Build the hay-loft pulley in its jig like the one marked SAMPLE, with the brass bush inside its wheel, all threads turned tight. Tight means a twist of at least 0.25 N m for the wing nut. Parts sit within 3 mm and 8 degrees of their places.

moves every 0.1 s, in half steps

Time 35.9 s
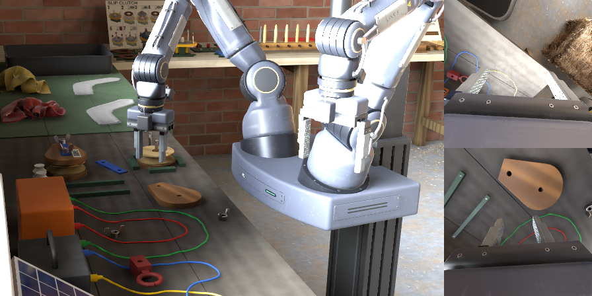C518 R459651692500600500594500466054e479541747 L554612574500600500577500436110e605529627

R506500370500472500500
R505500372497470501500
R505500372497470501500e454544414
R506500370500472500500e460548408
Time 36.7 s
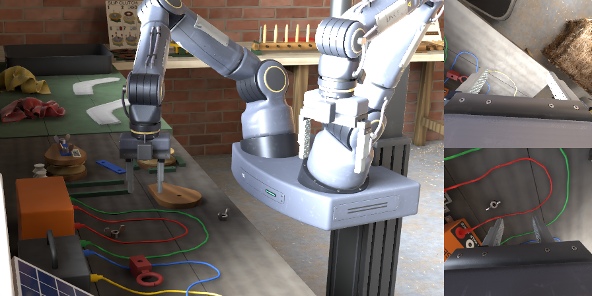C518 R461652635500600500600500510054e464560705 L554612574500600500577500436110e605529627

R504498371499472502500
R505500372499472502500
R505504377497472501500e529572396
R502510389497474501500
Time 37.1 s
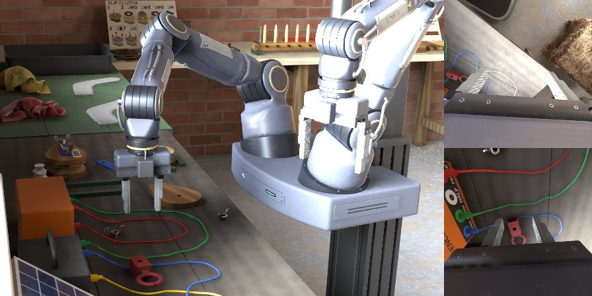C518 R462652607500600500595500530054e469573682 L554612574500600500577500436110e605529627

R501536414499480502500
R500558442499484502500
R499556471499488502500
R498538492497494501500
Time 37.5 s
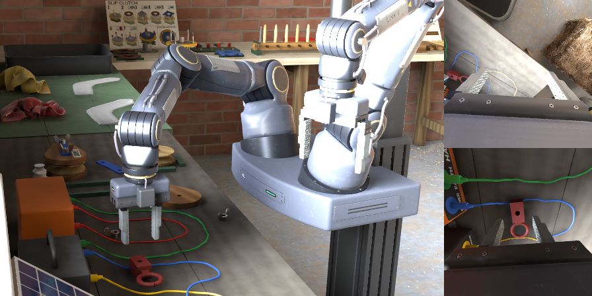C518 R463663593500600501590500543054e476588668 L554612573500600500577500436110e606529627

R497518501
hold
hold
R501498503
hold
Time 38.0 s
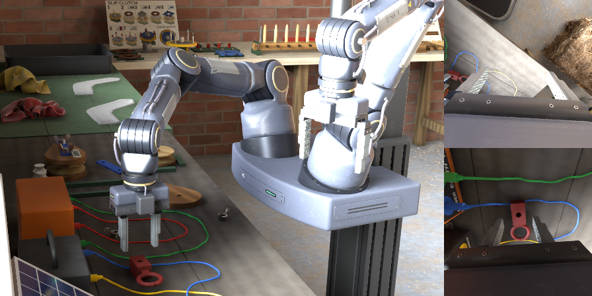C518 R463665592500600500590500543054e476589668 L554612574500600500577500436110e606529627

hold
hold
R501496505
hold
R500498504
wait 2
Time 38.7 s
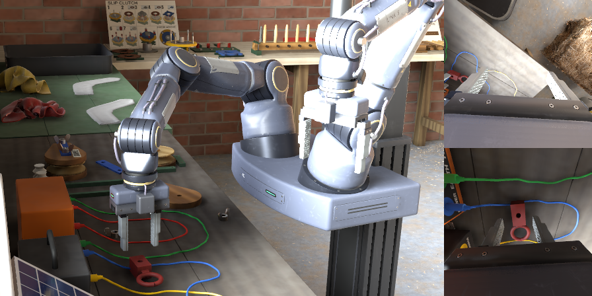C518 R463665593500600500590500543054e475589668 L554612574500600500577500436110e605529627

R502514501
R502530501
R502542501
R502546501
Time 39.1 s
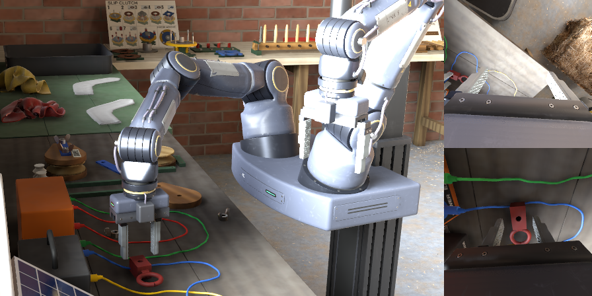C518 R463671592500600500590500543054e475592667 L554612574500600500577500436110e605529627

R502538504
R501524503
R501510503
hold
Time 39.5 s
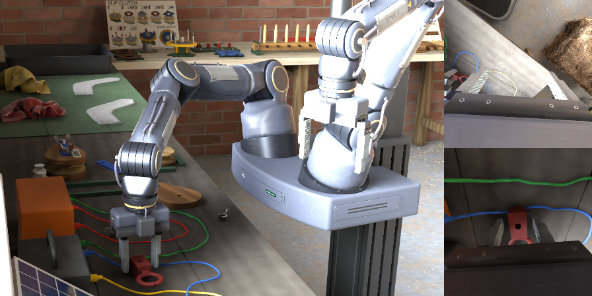C518 R463677593500600500590500543054e475595667 L554612574500600500577500436110e606529627

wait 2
R501498503500500500460
R501498503500500500460
R502498501500500500460
R502498501500500500460
